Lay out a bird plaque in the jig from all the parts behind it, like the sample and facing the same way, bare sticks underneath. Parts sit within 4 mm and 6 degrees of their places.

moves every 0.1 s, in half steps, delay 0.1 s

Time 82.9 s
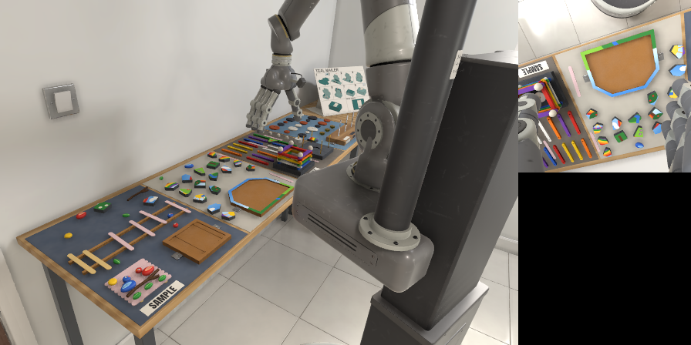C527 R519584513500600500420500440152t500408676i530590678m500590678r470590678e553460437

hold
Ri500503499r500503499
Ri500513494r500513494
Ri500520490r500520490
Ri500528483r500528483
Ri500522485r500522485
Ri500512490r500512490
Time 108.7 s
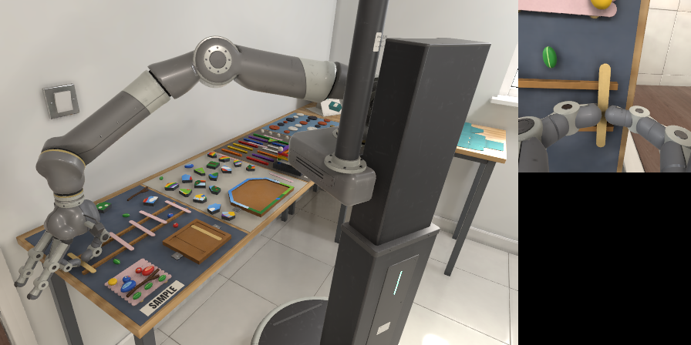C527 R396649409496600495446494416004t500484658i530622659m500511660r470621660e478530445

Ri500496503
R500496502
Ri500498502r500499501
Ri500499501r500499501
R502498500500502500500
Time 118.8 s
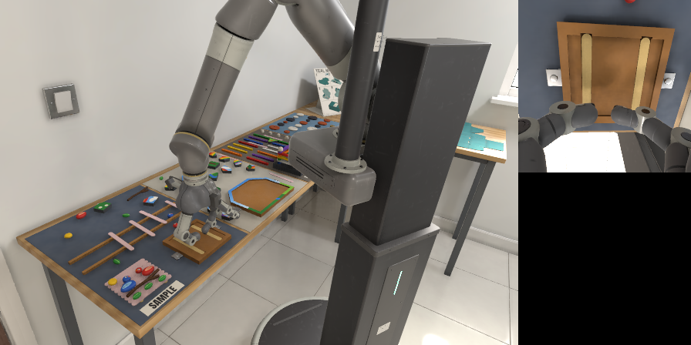C527 R466640432503600505555494583015t500479658i530623659m500518660r470619662e511485420

R421484561498498500500
R413494567496496501500
R411498567496496503500
R411502567498496502500
R417506562498498502500
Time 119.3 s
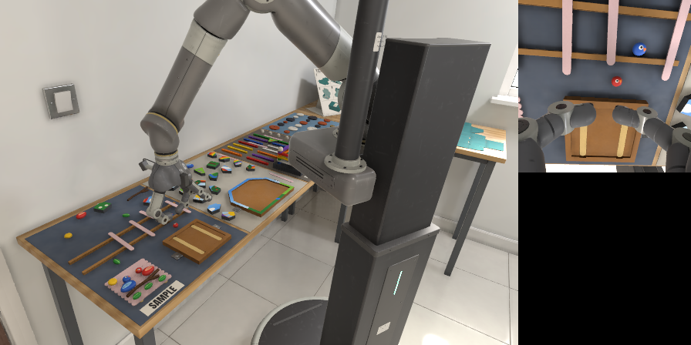C527 R446637448502600503553496585018t500478658i530623659m500519660r470619662e501489432

R424510557498498502500
R444518543498498502500
R468524527
R485516510
hold
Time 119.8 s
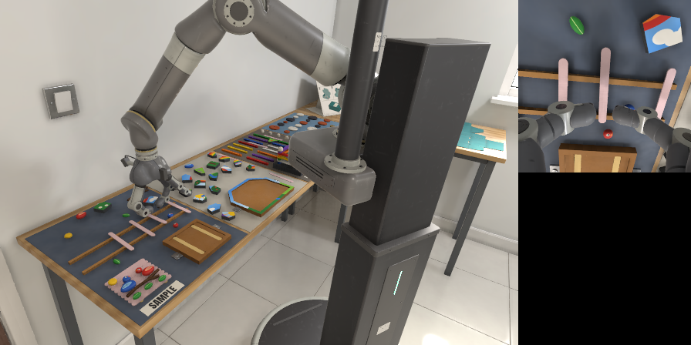C527 R428642462502600502551498586018t500478658i530623659m500519660r470619662e491499441

hold
hold
R502518500
R502534500
R502532500
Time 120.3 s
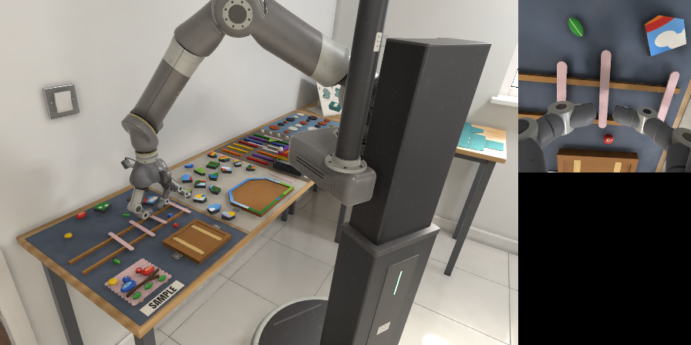C527 R428645462501600502551498586018t500478658i530623659m500519660r470619662e490501441

R500520500498500502500
R500512500
R502508502
hold
hold
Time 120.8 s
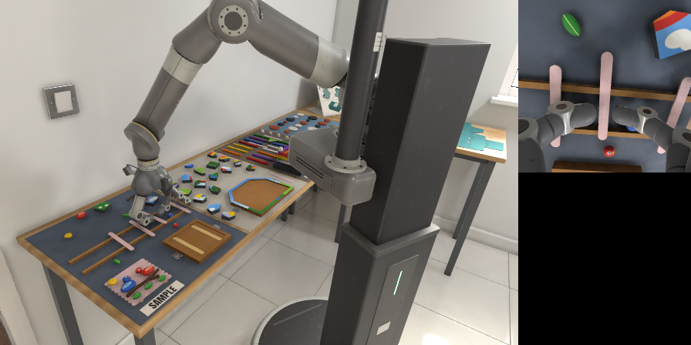C527 R428649461500600501551499586018t500478658i530623659m500519660r470619662e488504442

R500500500t500506500i500502498m500495500r500506494
hold
Rm500495500
Rt500504499m500494499
Rt500504500m500495500r500506495
Rm500495500
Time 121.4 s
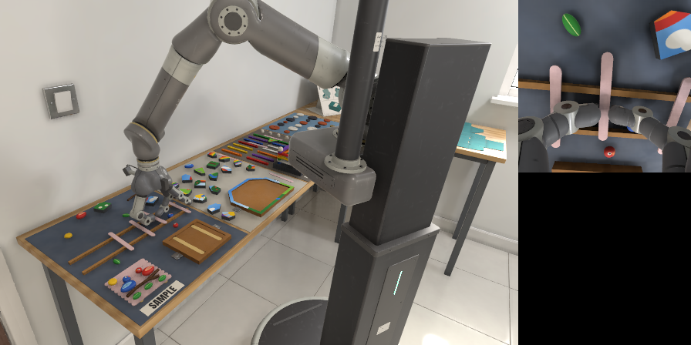C527 R428649461500600501551499586008t500483658i530622660m500514660r470619662e488504442

Rt500499499m500499499
Rt500499499i500501499m500498498r500500499
Ri500499500r500497502
R500496500t500501499i500499501m500498499r500497503
R500492500r500495504
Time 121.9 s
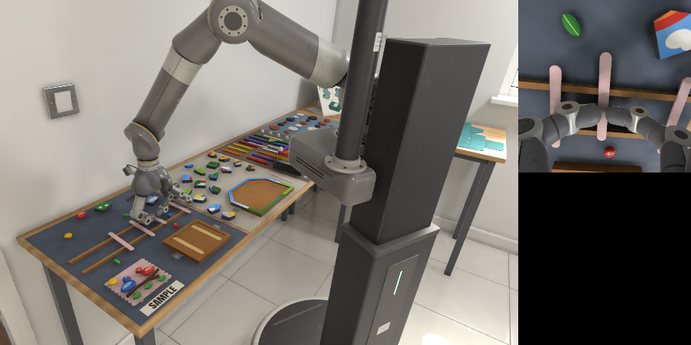C527 R428649461500600501551499586004t500484658i530620661m500511660r470622659e488504442

R502486500
R502484500
R500488500i500499500r500498502
hold
hold
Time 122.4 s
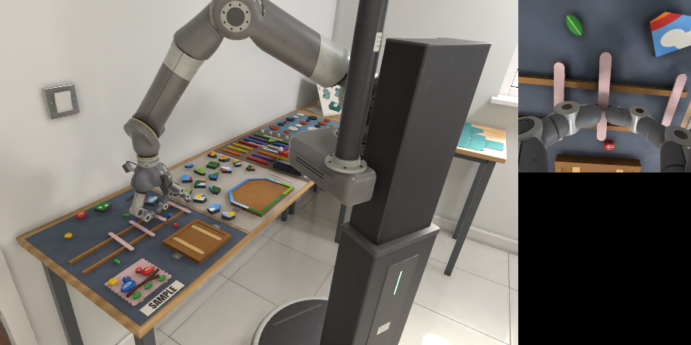C527 R428646461500600501551499586004t500484658i530620662m500511660r470617663e489502442

Ri500497502
R502498500500498500500r500501499
R510488496500488500500
R518478489500474500500
R539478478500460500500r500499500
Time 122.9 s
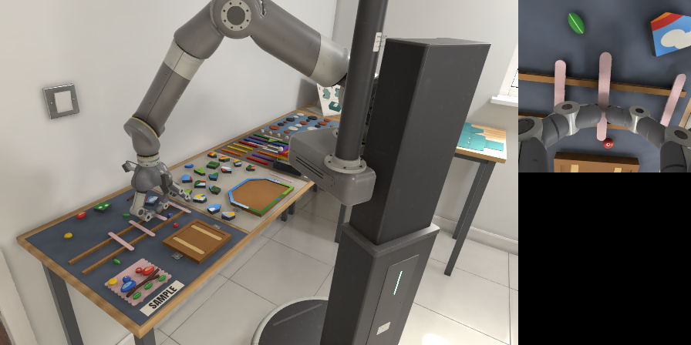C527 R428646461500600501549499587004t500484658i530616663m500511660r470616664e490501442

R559482466502446500500
R572488456502438500500
R578494453500432500500
R580500453500430498500
R580500455500430498500
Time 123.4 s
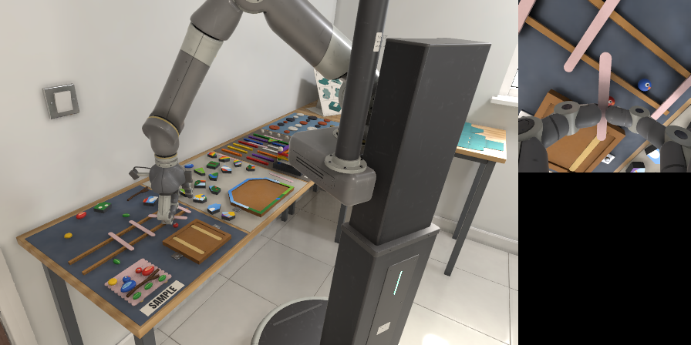C527 R443641453499600502503498600004t500484658i530616664m500511660r470615664e498489442

R580500453500432500500
R580502453500432500500
R576506455500436498500
R569512461500440498500
R548520472500452500500
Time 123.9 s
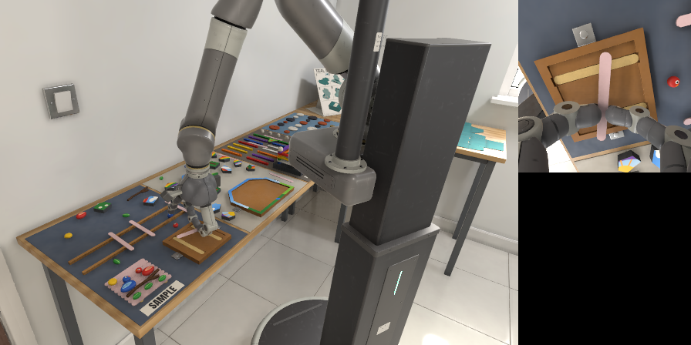C527 R467642438498600501435498576004t500484658i530616664m500511660r470615664e505481442

R530524483500466500500
R513516492500484498500
hold
R500500500498500500500
hold
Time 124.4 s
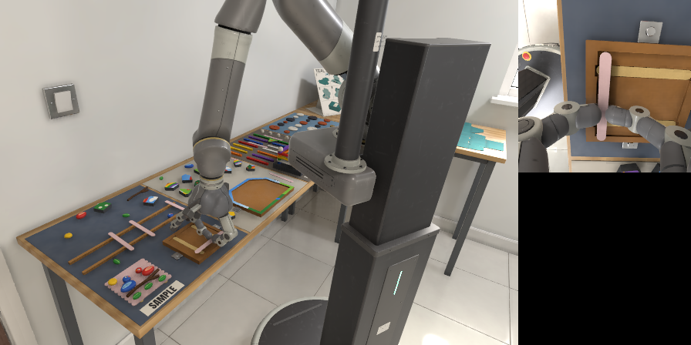C527 R474646434498600501416498555004t500484658i530616664m500511660r470615664e504482440

hold
R500504502502502500500
R502506502t500501500
R502508502i500501499r500501499
R500508502
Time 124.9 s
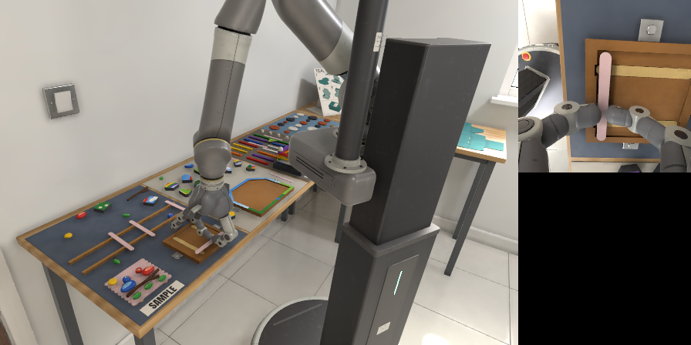C527 R475647434498600501417498555004t500484658i530616664m500511660r470615664e504483440

Rt500501500i500501500m500499500r500501500
Rt500499500i500500501m500501500r500499501
Rt500497500i500499501m500503500r500499501
Rt500496500m500504500
Rt500495500i500501499m500504500
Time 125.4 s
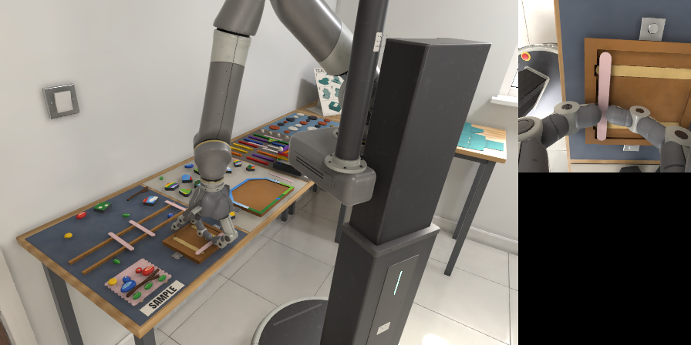C527 R475648434498600501417498555005t500484658i530617664m500512660r470616664e503484440

hold
Rt500497500i500499500
R500500500t500497501
R494496499
R488492500502500500500
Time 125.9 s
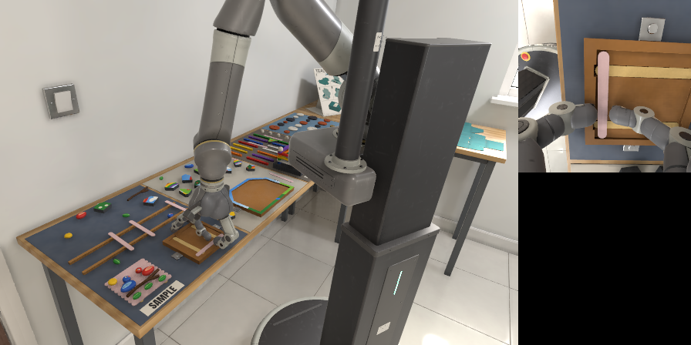C527 R474648434498600501417497555013t500479657i530616664m500516660r470616664e503484439

R476496504502500502500t500501500i500503498m500502500r500502498
R470500503503500504500t500502500i500506496r500505496
R480506503i500507495r500507495
R494508501i500506495r500506495
R502506500t500501500r500504497
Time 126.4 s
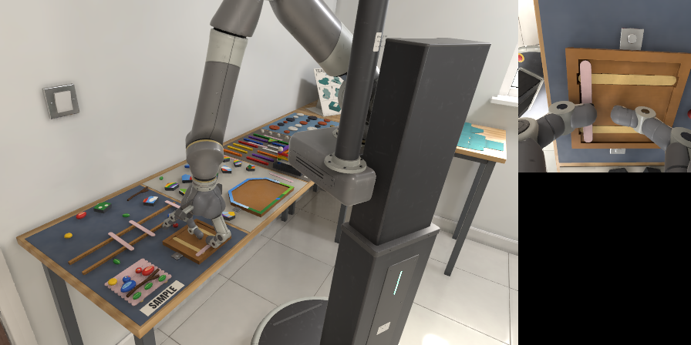C527 R469647435496600503417496555015t500479658i530620661m500517660r470619662e503485438

R504502497
R506502497
R506502497
R506502497
R506500497
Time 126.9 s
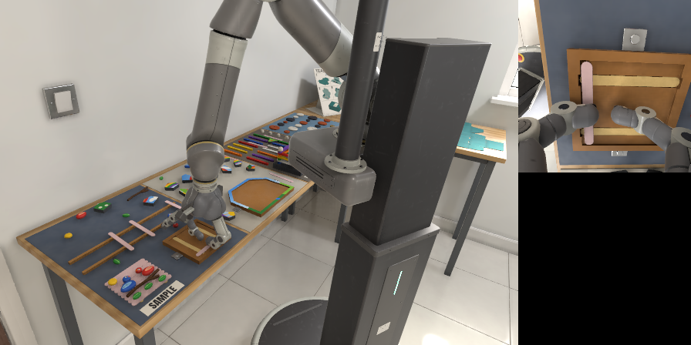C527 R470648434496600503417495555013t500481657i530624657m500517660r470624658e502485437

R506496497
R502492500
R500486500t500499501
R500482500
R502488500i500501500
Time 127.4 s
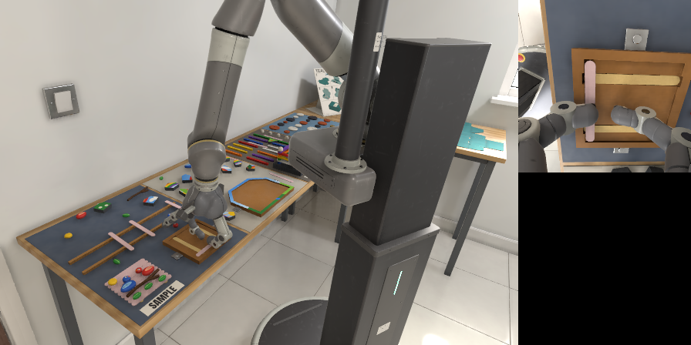C527 R470646434496600503417495555014t500481658i530624657m500517660r470624657e504484437

hold
R500500500
hold
R500496500500498500500
R496484503500488500500
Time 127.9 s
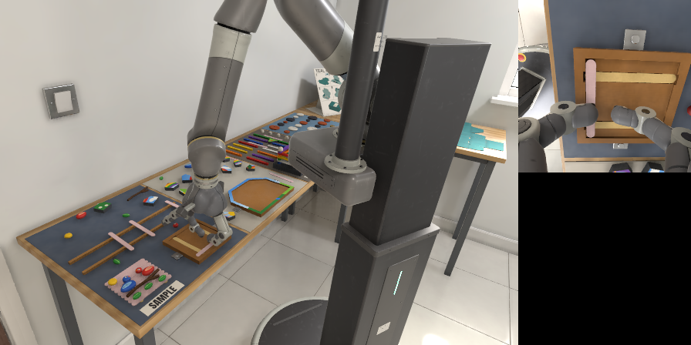C527 R470645434496600503417495555014t500480658i530625657m500517660r470624657e505482438

R486472504500474500500t500498500m500502500
R463468512500458500500
R440472518500446500500
R425482522500436500500
R417492526500432500500
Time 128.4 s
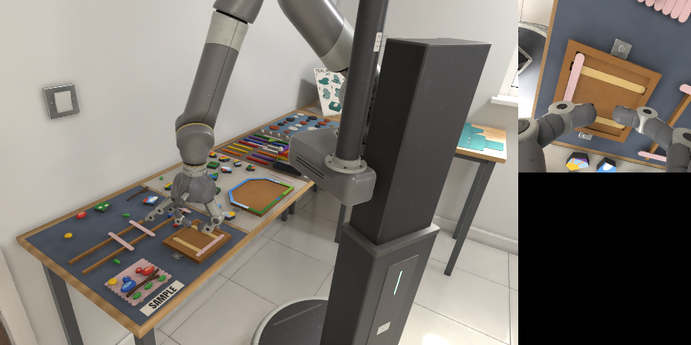C527 R460638436495600501402495520017t500479658i530625657m500519660r470624657e506479445

R415498528500432500500
R413500526498432502500
R413500526498430502500
R415502526498430500500
R419506525498434500500
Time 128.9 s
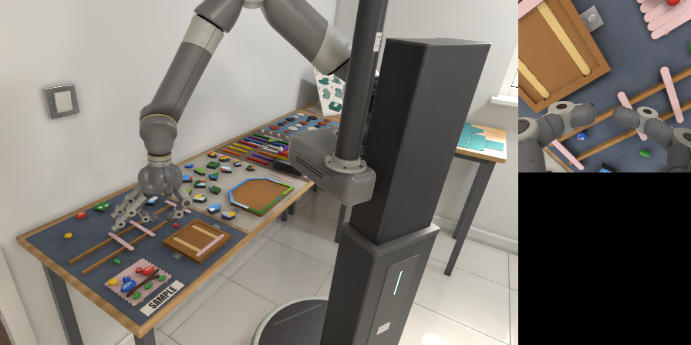C527 R436637444495600498411495454018t500479658i530625657m500519660r470624657e497488464

R427512522498440502500
R448518514500452502500
R469522509500466502500
R486514504498482502500
R496504503
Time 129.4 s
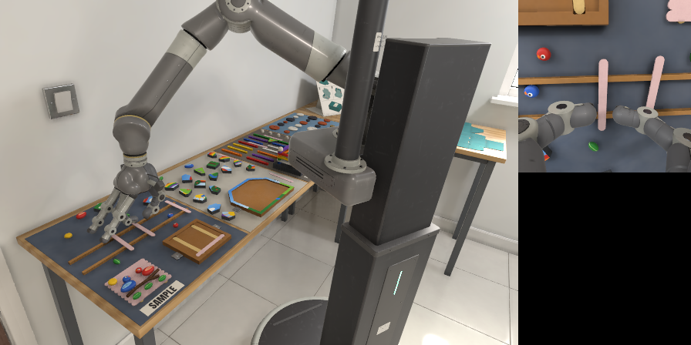C527 R421642448497600495441494420018t500479658i530625657m500519660r470624657e489502475

R500500500500500502500
hold
R500502500
R500516500
R502530498
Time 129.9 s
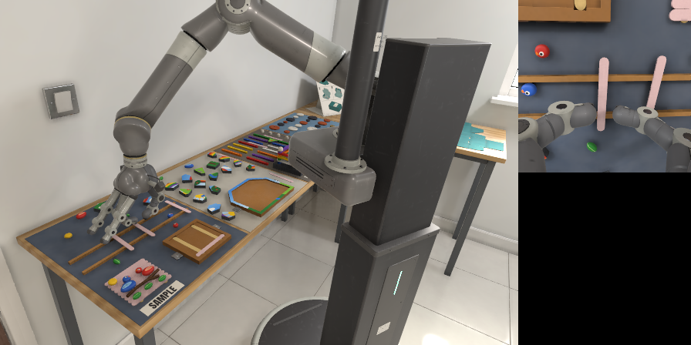C527 R421642448496600495441494419018t500479658i530625657m500519660r470624657e489502476

R502530498
R502522500
R502512500
R502508500
hold
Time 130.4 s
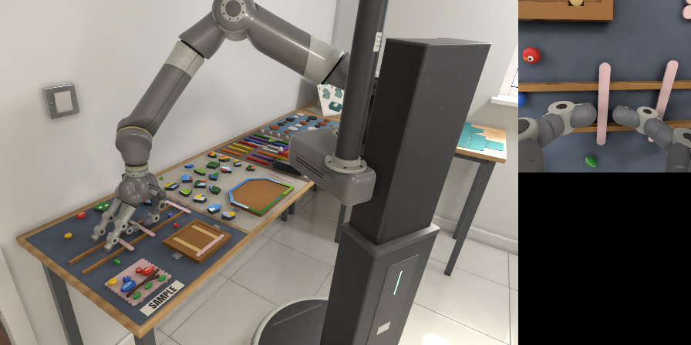C527 R421649448496600495441494419018t500479658i530625657m500519660r470624657e486507475

R500502500
Rt500505499m500496500
R500500500502500500500t500506499m500495500
Rm500495500
Rt500504500m500495500
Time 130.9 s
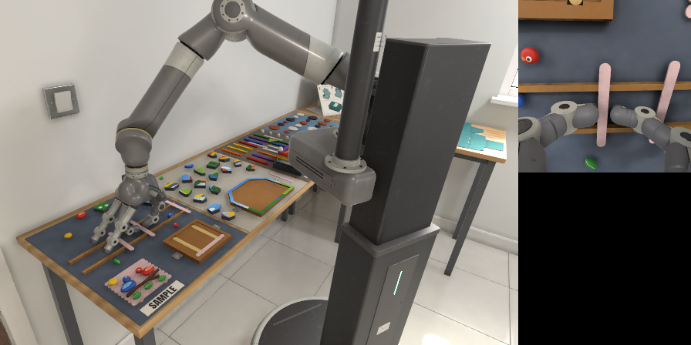C527 R421649448496600496441494419010t500482658i530625657m500516660r470624657e486507474

Rt500503500m500495500
Rt500503500m500495500
Rt500504500m500495500
Rt500500499i500498502m500498498r500499501
Ri500496503r500497502
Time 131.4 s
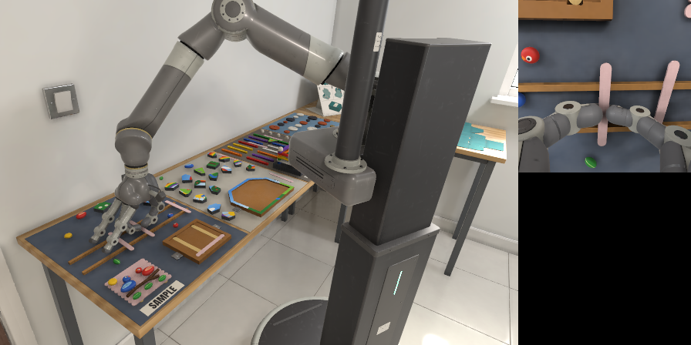C527 R421649448496600496441494419003t500485658i530625657m500512661r470624657e486507474

R502498500i500496504r500497503
R500492500i500497503r500497502
R500486502i500495504r500495504
R500484502i500498502m500499500r500496503
R500490500r500496503
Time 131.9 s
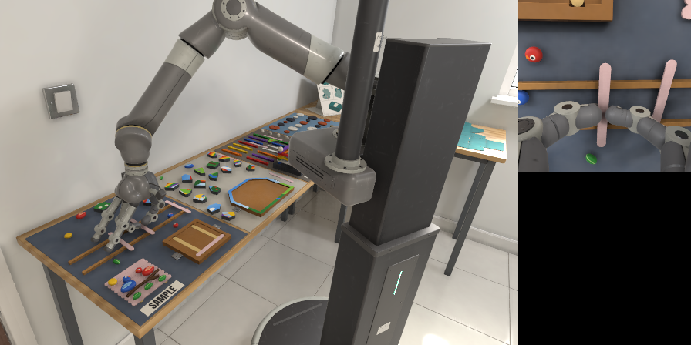C527 R421647448496600496441494419004t500485657i530617663m500511660r470619662e487506474

hold
R500498500
hold
hold
hold
R510490496500512500500
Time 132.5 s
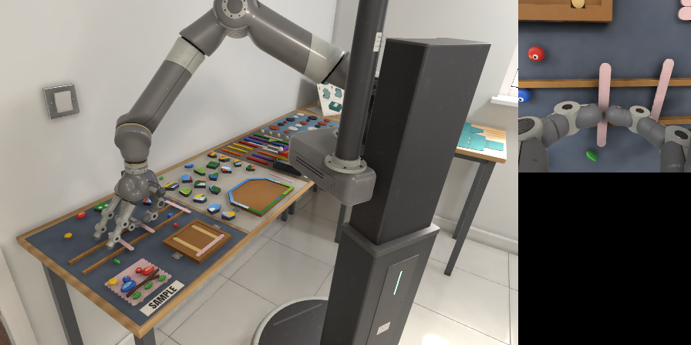C527 R421646448496600496441494419004t500485657i530618663m500511660r470616664e487505474

R521478493500526500500
R542476487500540500500
R562484482500554498500
R575490478501564496500
R581494475501568496500
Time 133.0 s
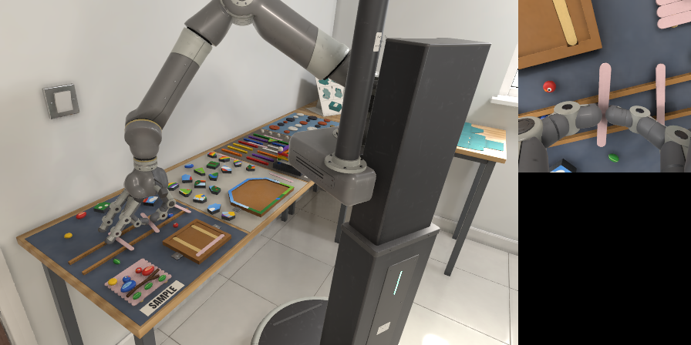C527 R430642445496600497420494441004t500485657i530618663m500511660r470616664e491496469

R585498474500570498500
R585500476500570498500
R583500476499570496500
R583502474499568496500
R579506475499566496500
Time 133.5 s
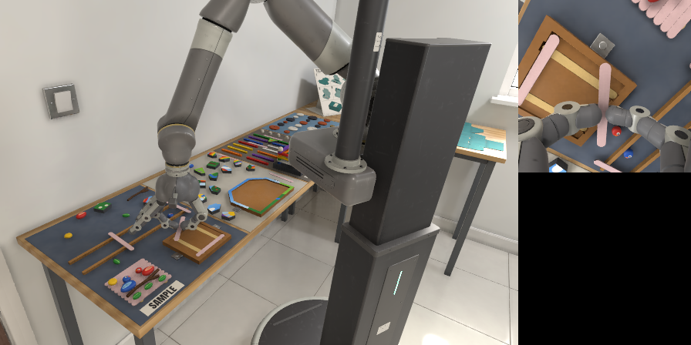C527 R454641438497600499400497504004t500485657i530618663m500511660r470616664e500485454

R571512478499560496500
R552520484500548498500
R531522491498534498500
R514514498498518498500
R504504499500504500500
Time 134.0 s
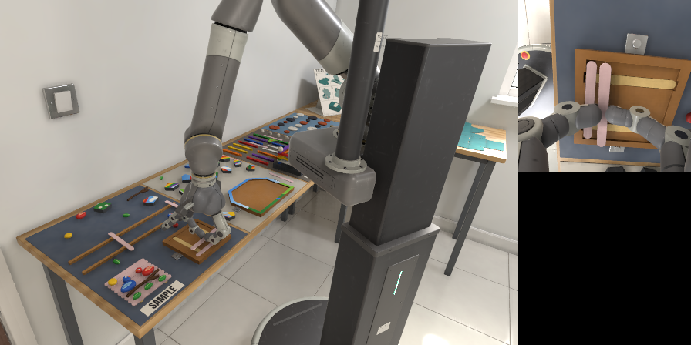C527 R470645433498600499415499553004t500485657i530618663m500511660r470616664e503483443

hold
hold
R498504500
R498508500i500502499
R500510498i500502498r500501499
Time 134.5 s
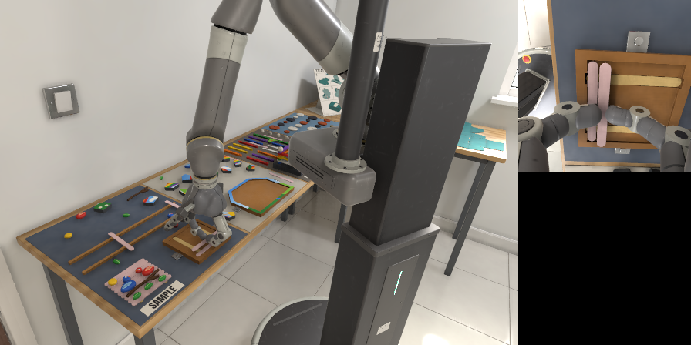C527 R470646433498600499416499555004t500485657i530618663m500511660r470616664e502484442

R500508500
Ri500501500m500500499r500501500
Rt500499500i500498502m500501500r500500501
Rt500497500i500498502m500502500
Rt500496500m500504500r500499500
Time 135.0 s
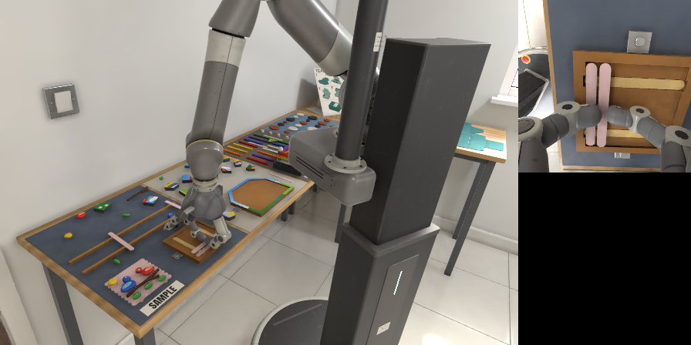C527 R470648433498600499416499555004t500484657i530620661m500512660r470618663e501485442

Ri500501499m500505500r500502498
Ri500504497r500505496
Ri500505496r500507495
Ri500505495r500505496
R496496503i500504497r500503497
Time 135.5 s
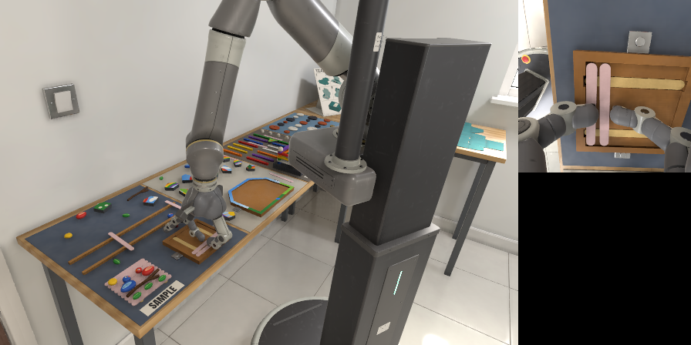C527 R470648433498600499416499555013t500481657i530621661m500517660r470621660e501485442

R491492506502502500500i500504497
R484496513504502501500
R480502515505500503500i500502498r500504496
R485506510
R494506503
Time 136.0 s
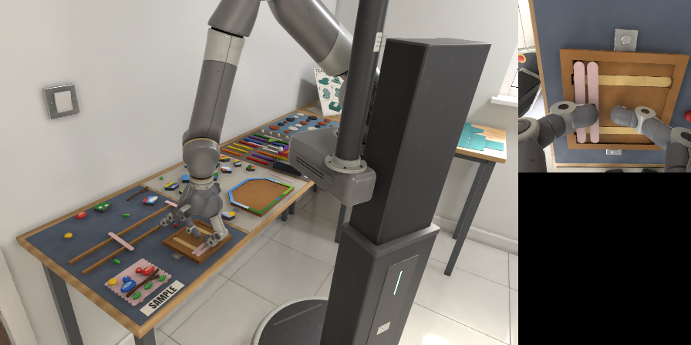C527 R467647436497600502417497555013t500481657i530624657m500517660r470621660e501485441

R502504500i500502498
R508502497r500503497
R507502495t500499501
R507500495i500503497
R508500497t500499502
